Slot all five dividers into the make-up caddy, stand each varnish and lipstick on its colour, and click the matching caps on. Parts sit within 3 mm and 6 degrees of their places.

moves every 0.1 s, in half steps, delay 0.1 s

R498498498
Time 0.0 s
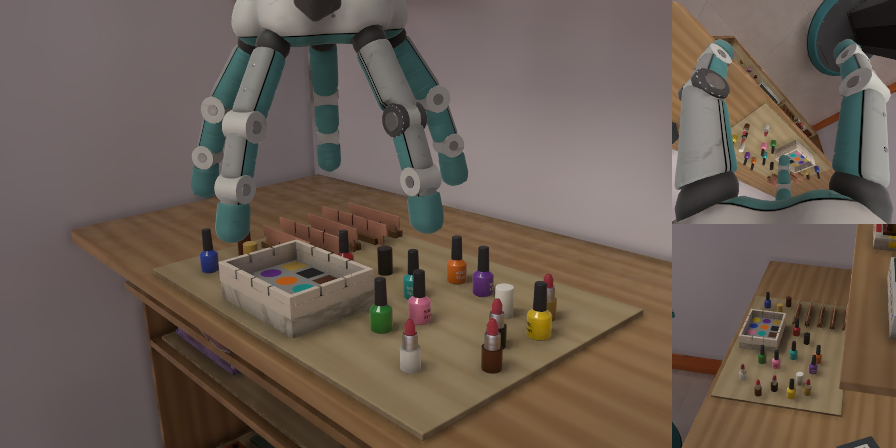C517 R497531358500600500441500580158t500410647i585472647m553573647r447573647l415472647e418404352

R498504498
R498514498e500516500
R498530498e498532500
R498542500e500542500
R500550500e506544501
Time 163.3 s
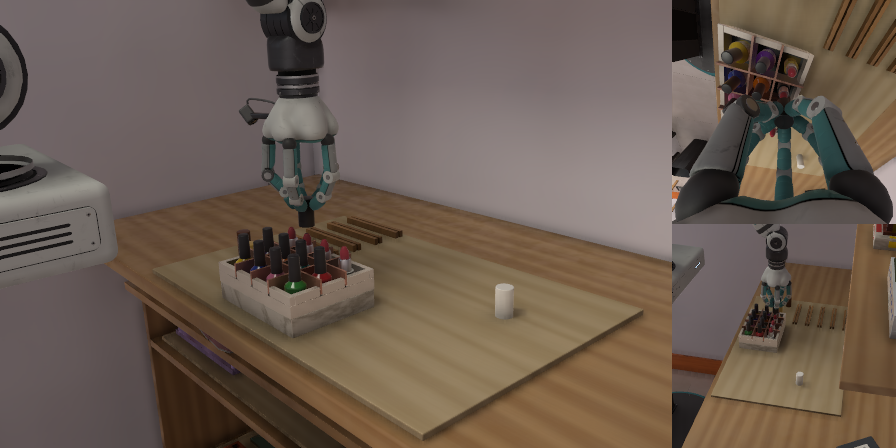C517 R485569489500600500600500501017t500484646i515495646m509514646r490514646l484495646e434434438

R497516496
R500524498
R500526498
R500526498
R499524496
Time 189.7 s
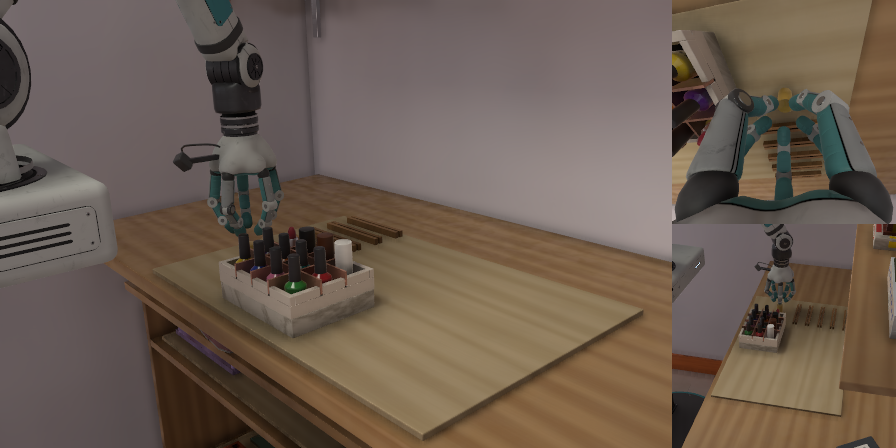C517 R460586516500600499540501592033t500476647i523492647m515519646r486519646l477493647e432443460

hold
hold
R500522498t500502500i498501500m499499500r501499500l502500500
R500544498t500506500i495502500m497497500r503497500l505501500
R500538498t500509500i495502500m495494500r505494500l508502500
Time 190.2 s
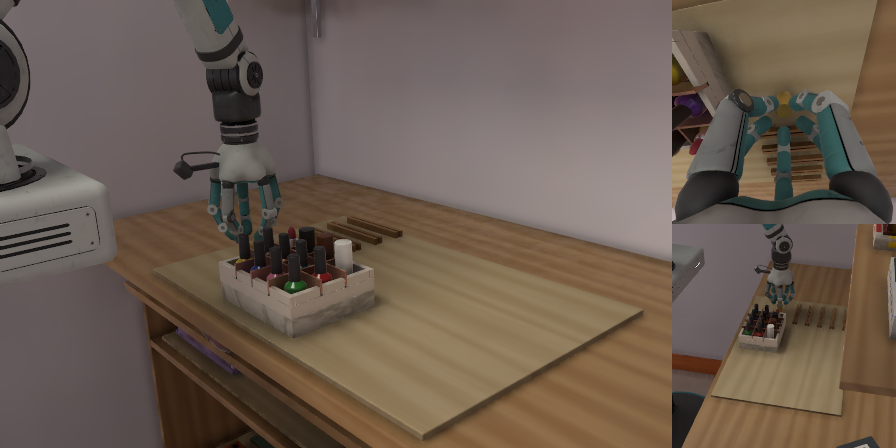C517 R460591516500600499540501592031t500477647i522492647m514519646r486519646l477493647e432445462

R500516498t500505500i494502500l505502500
R499504496502500500500t500505500i494502500l505502500
Rt500506497i492503496m496494497r504494497l508503496
Rt500517490i479507485m487482486r513482486l523507485
R501496496t500525482i468511473m480472474r520472474l533510473
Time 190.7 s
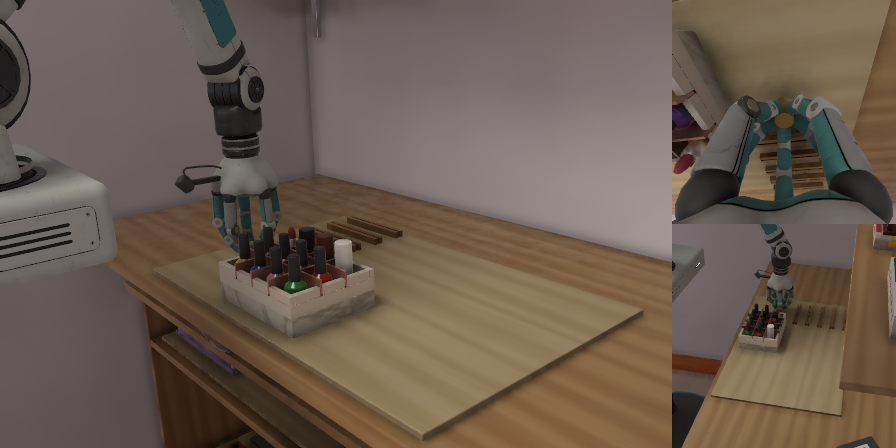C517 R460594517500600500540500592020t500483647i516495647m511515647r489515647l483495647e434448465

R505480493500496500500t500520487i475508481m484477481r516477481l527508481
R510460486500492500500t500515491i480506487m486482486r514481485l522507485
R522446473500488500500t500516490i479506486m485481485r515479484l524507484
R535436459500482500500t500517489i478507485m484481484r515479483l524507483
R542434452500478500500l525507483
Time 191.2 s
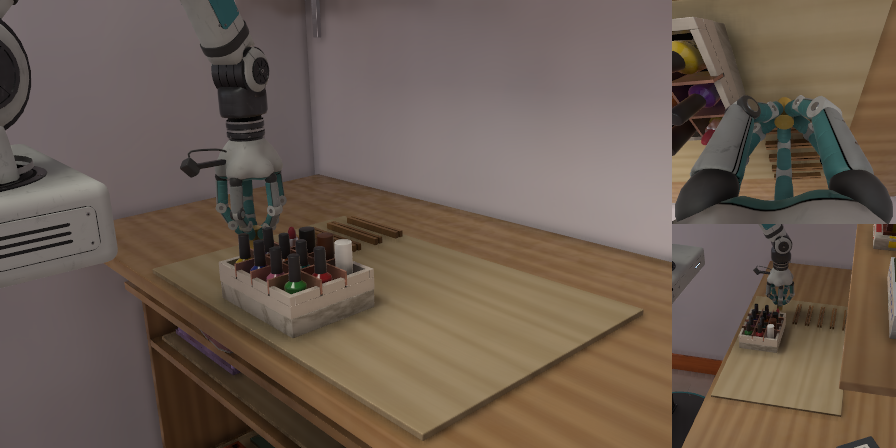C517 R463587514500600500535500594018t500485646i515495646m511514646r490514646l484495646e433443459

R546438451500478500500t500519488i476508483m483479482r517477481l527507481
R547442449500478500500t500521486i473508480m481476479r519475477l530508478
R546448451500480500500t500524484i470509477m479474475r521472474l533509474
R537464459498484500500t500525483i469510475m478473473r521471472l534510472
R526484468498490500500t500523485i471509478m479475476r520473475l531510475
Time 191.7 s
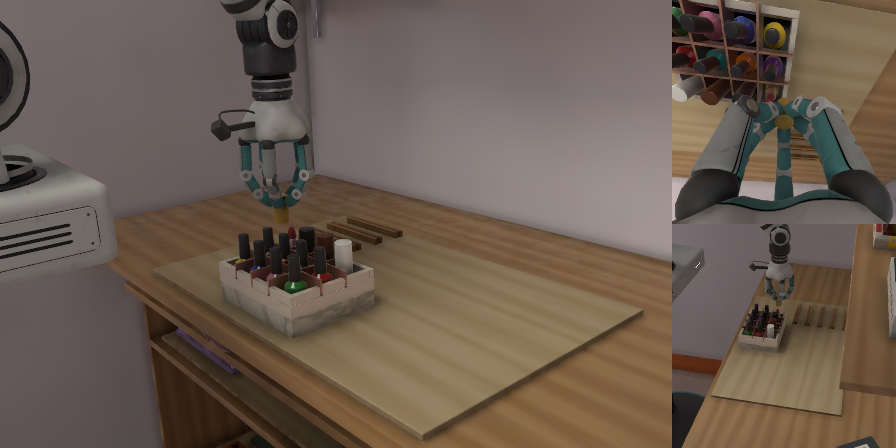C517 R476570500500600501513499599017t500485646i515495645m511514646r490514646l484495646e432435444

R516494484500494498500t500520487i475508482m481478480r518476479l528509479
R505498493t500517489i478507485m483481484r516479482l525508483
Rl525507483
Rt500518489
hold
R499506496m482481483l526507482
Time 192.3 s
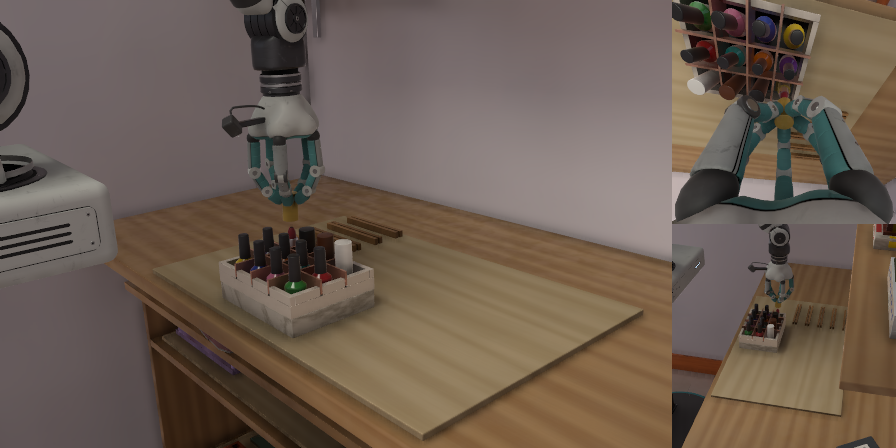C517 R479569497500600500509500600018t500485646i515495645m510514646r490514646l484495646e433434442

R499516496
R499524496
R500528498
R500526498
R500522498
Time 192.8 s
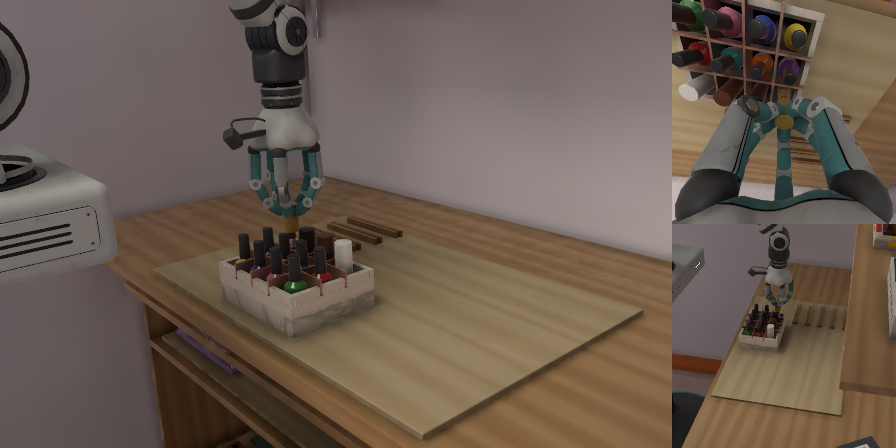C517 R479573497500600500509500600018t500485646i515495645m510514646r490514646l484495646e435436444

R497520496
R499518496
R500514498i478506485r517478481l526508482
R500510498
hold
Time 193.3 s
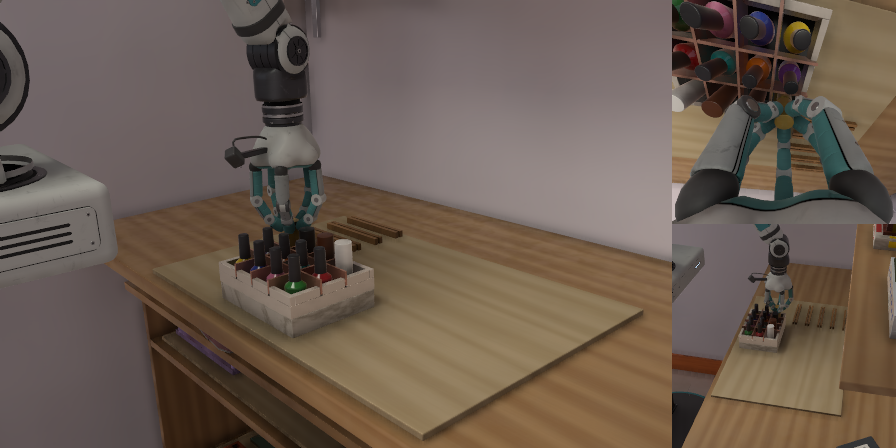C517 R479580497500600500509500600018t500485646i515495645m510514646r490514646l484495646e437438447

Rt500519488i476507484m481480482r518477480l527508481
Rt500522486i473508481m479477478r520475476l531509477
Rt500524483i470509477m478475474r522472472l533510473
Rt500525482i469509475m477473473r522471470l535510471
R499506496i469509476r522471471
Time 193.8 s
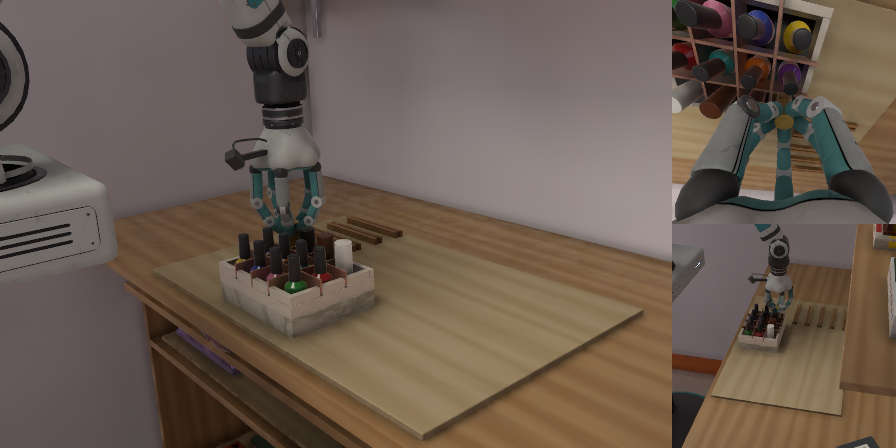C517 R479580497500600500510500600017t500485646i515495645m510514645r490514646l484495646e438438448

R499512496i469509475r523471470
R499516496t499526482i468509475m476473472r523470469l536510470
R500520498t499526481i468510474m476473471l536511469
R499522496t500527481i466511470m478470470r522470470
R499526496
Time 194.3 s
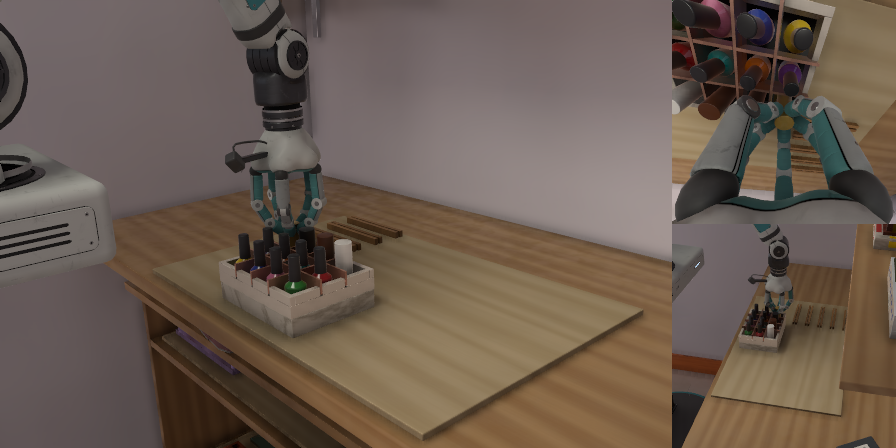C517 R479581497501600501510499600017t500485645i514495645m510514645r490514645l484495646e438439448

Rt500527480i465511470m478470470r522469469l537511469
R497524496
R497516496498500502500
R499508496
R499500496
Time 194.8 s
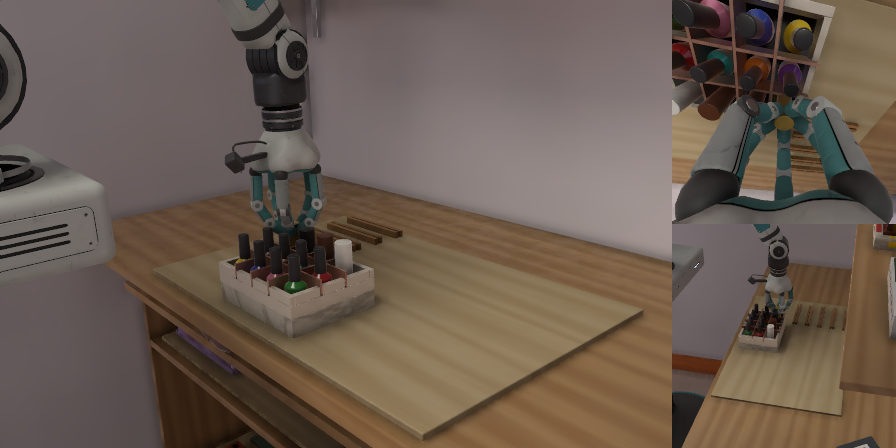C517 R479581497501600500510499600017t500485645i514495645m511513645r490514645l484496645e438439448

R497494496
R497486496i465512469m477470469r523469468l537510468
R500480498t500523485i470510476m480475477r520473476l532509475
R499484496t500520487i474509481m483478481r517477480l528508480
hold
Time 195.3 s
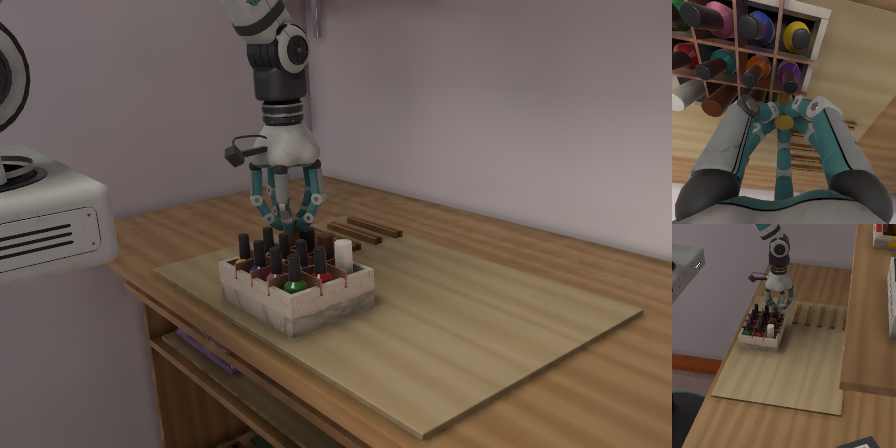C517 R479579497500600500510500600017t500485645i514495645m511513645r490514646l484496646e437438447

Rt500520487
hold
Rt500517489i477508484m485480484r515479483l525507483
R500502498t500514492i481506488m488484488r512483487l520505487
R500506498t500511494i485505491m490487491r510486490l517504490
R500510498t500510495i488504493m492489493r508488492l514504492
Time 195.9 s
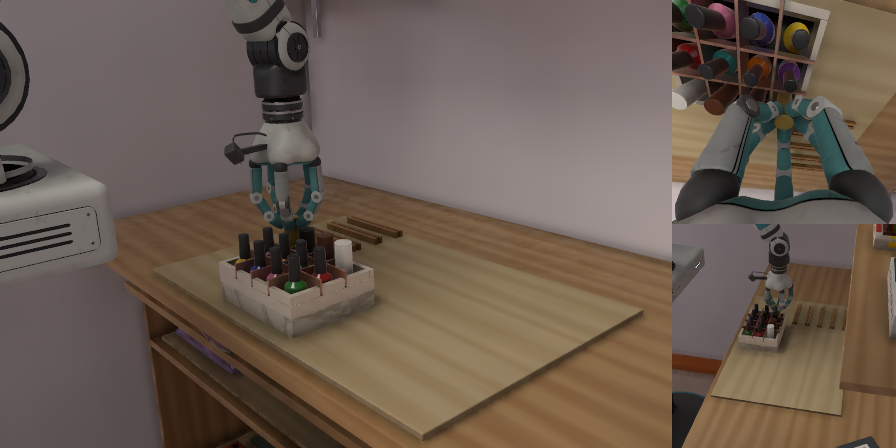C517 R479579497500600500510500600018t500484646i515495645m511513645r489514646l483495646e437438447

R500510498t500508496i489504494m493491494r507490494l512504493
Rt500508496i490503494m494492495r506491494l511504494
R499500496t500507496i491503495r506492495l510504494
Rt500507497i492503496m495493496r505493496l509503495
Rt500506497i492502496
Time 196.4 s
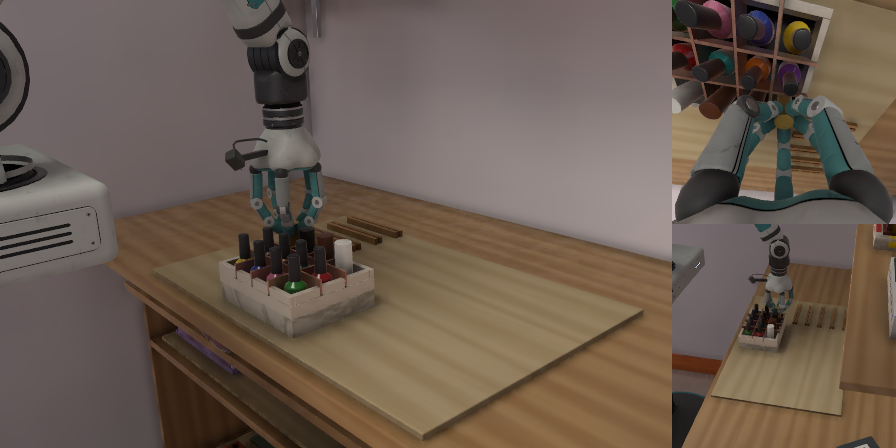C517 R479581497500600500510500600019t500484646i515495646m511514646r489515646l483495646e438439448

Rt500505498i494502497m497495497r504495497l507502497
Rt500502499i498501499m499498499r501498499l502501499
R500500498t500500499i500500499m500500499r499500500l499500500
R500502498t500499500i501500500m500501500
Rr500501500
Rt500499500i501500500m501501500r500501500l499500500
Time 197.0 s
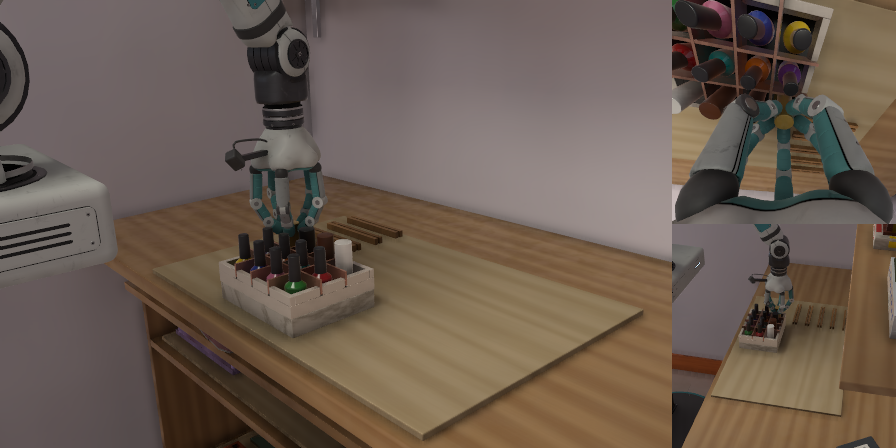C517 R479581497500600500510500600022t500482646i517494646m512515646r488516647l482495647e438439448

Rt500497500i503499500m502502500r499502500l497499500
Rr498502500
R499492496l498499500
R497476496t500498500m500501500r500501500
R492458497i501500500
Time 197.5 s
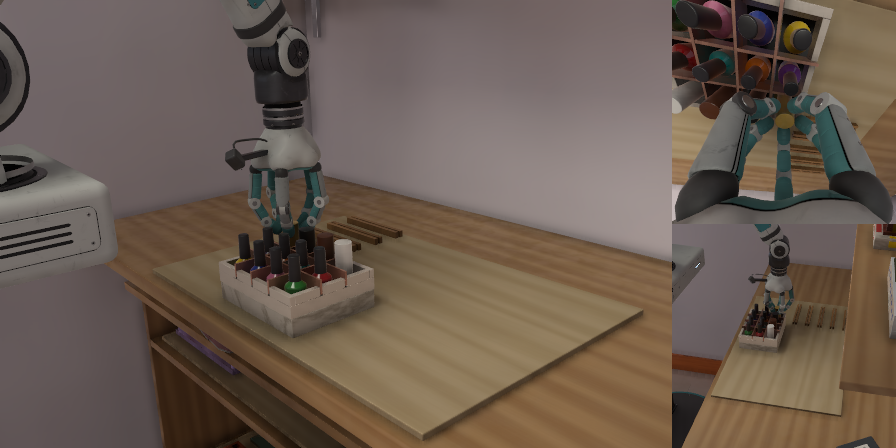C517 R479580497500600500510500600028t500479647i520493646m514517646r486518647l479494647e438439448

R470444500
R448438501m500500501
R428444504i501500501l500499500
R418454503
R414462504
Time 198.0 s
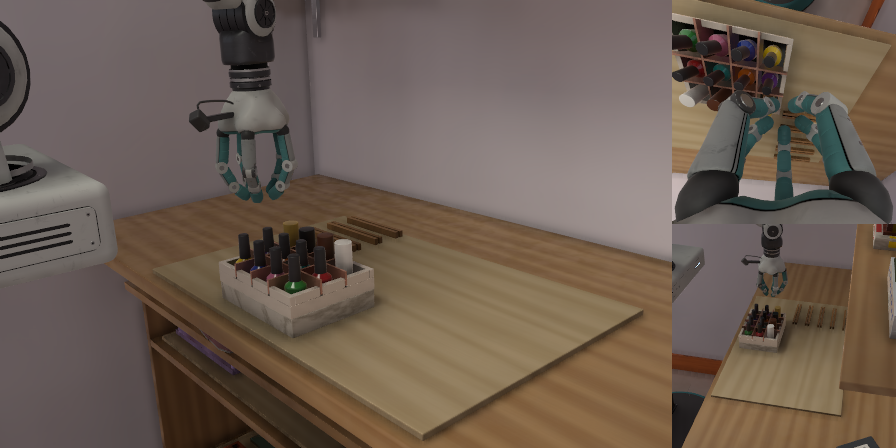C517 R468567498501600500510500600029t500478646i520493646m513518647r487518647l479494647e427432439

R412466504
R410470505
R408476503
R409480503
R414486504
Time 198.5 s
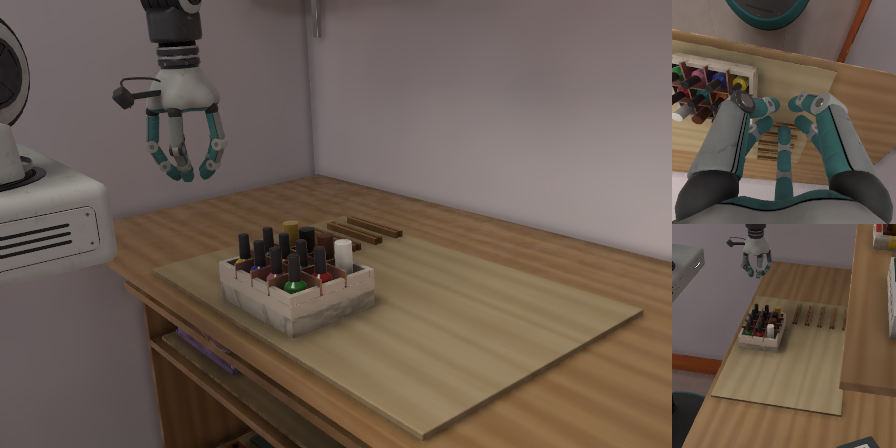C517 R441558499501600500510500600029t500478646i521493647m513518647r487518647l479493647e415427429

R430496504
R450504501
R474504500
hold
hold
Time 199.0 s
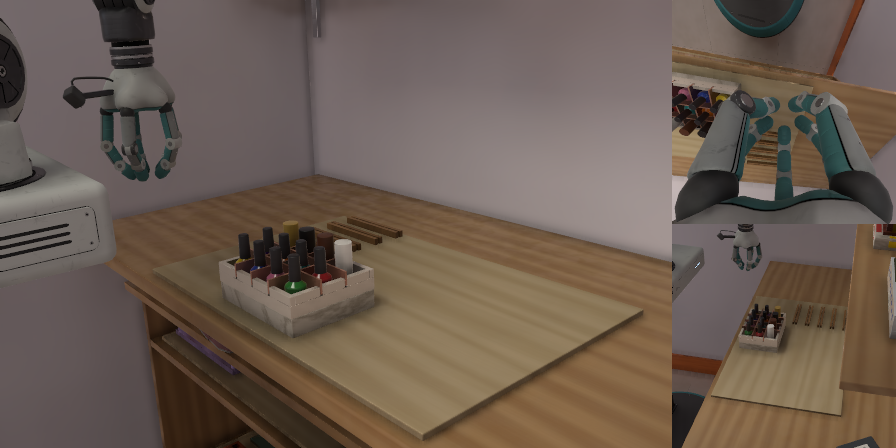C517 R427557500501600500510500600029t500478646i521493647m513518647r487518647l479493647e411426426

hold
hold
hold
R502500500
hold
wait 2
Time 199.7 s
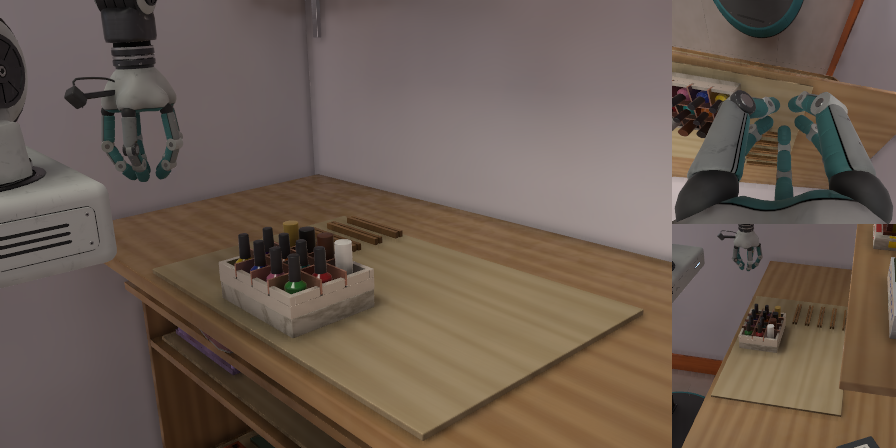C517 R427557500500600500510500600029t500478646i521493647m513518647r487518647l479493647e411426426

hold
hold
hold
hold
hold
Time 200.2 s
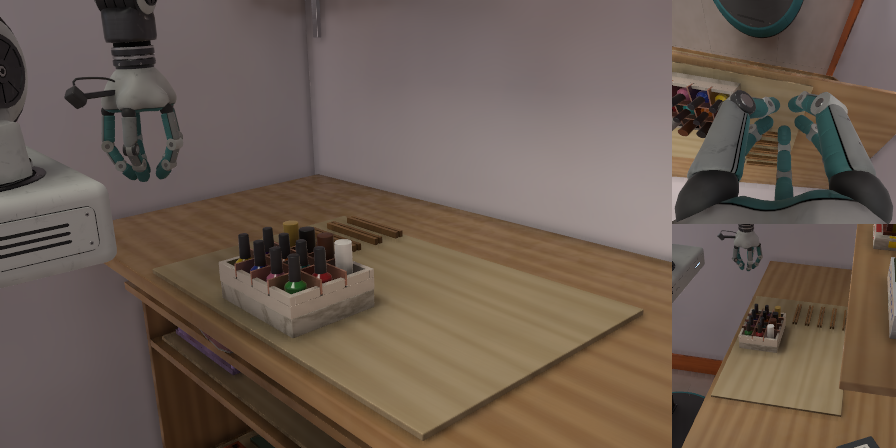C517 R427557500500600500510500600029t500478646i521493647m513518647r487518647l479493647e411426426

hold
hold
hold
hold
hold
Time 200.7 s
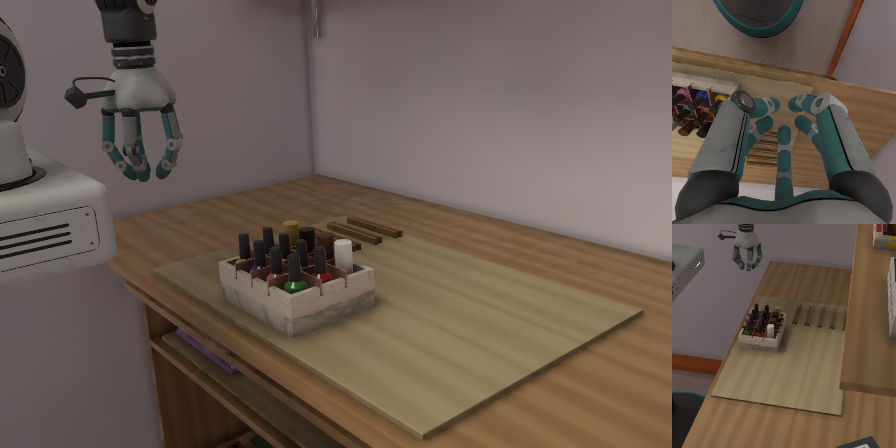C517 R427557500500600500510500600029t500478646i521493647m513518647r487518647l479493647e411426426

done
